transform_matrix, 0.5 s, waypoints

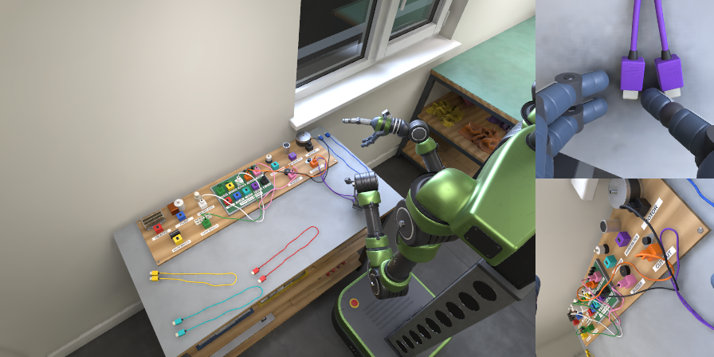R 564 -69 1026, 68 37 -63, -44 -47 -76, 126, tips 0 -75 146, 12 74 146, -12 74 146. L 381 28 817, 0 0 -100, 45 -89 0, 24, tips 0 21 145, 12 -21 147, -12 -20 147. Base. Camera -43 768 1995, 51 -33 -79, -57 -82 -2
right matrix: 0.579 -0.444 0.684 0.564 -0.800 -0.470 0.373 -0.069 0.156 -0.763 -0.627 1.026; gripper: 0.126; thumb: 0.000 -0.075 0.146; index: 0.012 0.074 0.146; middle: -0.012 0.074 0.146
left matrix: 0.893 0.451 0.002 0.381 0.451 -0.893 0.004 0.028 0.003 -0.003 -1.000 0.817; gripper: 0.024; thumb: 0.000 0.021 0.145; index: 0.012 -0.021 0.147; middle: -0.012 -0.020 0.147
base: 0.000 0.000 0.000

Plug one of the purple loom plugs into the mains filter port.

right matrix: 0.572 -0.447 0.687 0.564 -0.805 -0.466 0.367 -0.068 0.156 -0.763 -0.627 1.026; thumb: 0.000 -0.075 0.145
left matrix: 0.894 0.448 0.005 0.396 0.448 -0.894 0.003 0.032 0.006 -0.001 -1.000 0.815; index: 0.012 -0.020 0.147; middle: -0.012 -0.019 0.146
